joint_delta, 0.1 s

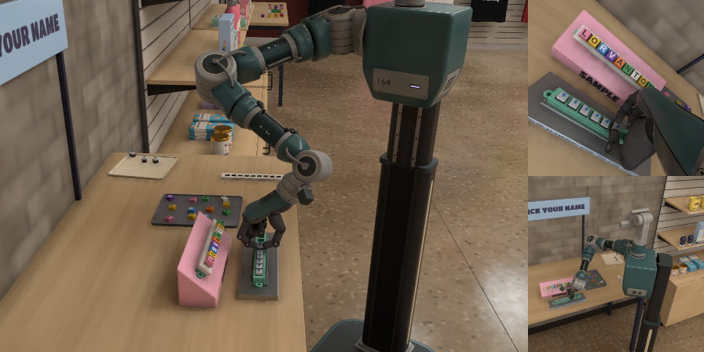R joints 74 33 -114 111 40 -96 148, 458 -132 32, 5 0 -100, 55 -84 2, 3, tips 18 33 107, 18 58 108, 7 45 63, -11 43 56, -22 42 51. Torso joints 774. Base. Camera 1329 456 678, -76 -51 -41, -56 83 2

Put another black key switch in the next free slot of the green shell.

R496499498497497502502497t500506497i501494497m500500500r500500500l501499501 B500500500
